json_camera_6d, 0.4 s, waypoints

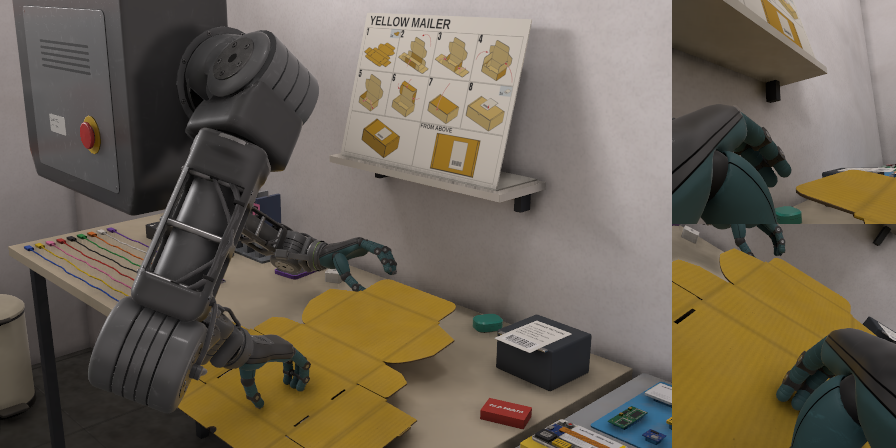R -102 272 1390, 14 85 51, 73 -43 53, 50, tips 14 15 124, 21 79 125, 4 80 125, -12 80 122. L 79 111 1698, 58 66 -48, -69 71 14, 50, tips 15 -14 124, 21 -80 125, 4 -79 125, -12 -80 122. Base. Camera 1440, -1 -96 -29
{"right": {"position": [-0.102, 0.272, 1.390], "rotation": [-0.668, -0.296, 0.683, 0.731, -0.435, 0.526], "gripper": 0.050, "thumb": [0.014, 0.015, 0.124], "index": [0.021, 0.079, 0.125], "middle": [0.004, 0.080, 0.125], "ring": [-0.012, 0.080, 0.122]}, "left": {"position": [0.079, 0.111, 1.698], "rotation": [-0.436, -0.250, -0.865, -0.692, 0.708, 0.144], "gripper": 0.050, "thumb": [0.015, -0.014, 0.124], "index": [0.021, -0.080, 0.125], "middle": [0.004, -0.079, 0.125], "ring": [-0.012, -0.080, 0.122]}, "base": [0.000, 0.000, 0.000]}

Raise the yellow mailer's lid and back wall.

{"right": {"position": [-0.099, 0.279, 1.391], "rotation": [-0.668, -0.294, 0.683, 0.729, -0.440, 0.524], "gripper": 0.050, "thumb": [0.015, 0.014, 0.124], "index": [0.021, 0.079, 0.125], "middle": [0.004, 0.079, 0.125], "ring": [-0.012, 0.081, 0.122]}, "left": {"position": [0.085, 0.116, 1.693], "rotation": [-0.434, -0.249, -0.866, -0.692, 0.708, 0.144], "gripper": 0.049, "thumb": [0.015, -0.014, 0.124], "index": [0.021, -0.080, 0.125], "middle": [0.004, -0.079, 0.125], "ring": [-0.012, -0.080, 0.122]}, "base": [0.000, 0.000, 0.000]}
